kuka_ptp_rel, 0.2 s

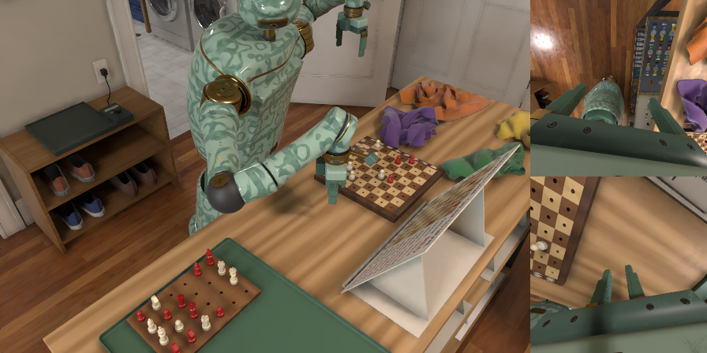R joints 90 59 -59 121 142 -137 86, 477 -275 867, 0 1 -100, 42 -91 0, 24. L joints 125 113 -69 140 -136 161 -157, 263 428 946, 1 0 -100, 89 -46 1, 110. Torso joints 153. Base. Camera 742 -1084 1630, -38 67 -64, 88 47 -3

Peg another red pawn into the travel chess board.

R: PTP_REL {A1 -4.74, A2 8.99, A3 5.12, A4 2.98, A5 0.41, A6 1.66, A7 -7.51}
L: PTP_REL {A1 0.25, A2 -0.01, A3 -0.58, A4 0.08, A5 -0.04, A6 -0.27, A7 0.26}
SET_torso({t1 1.2})
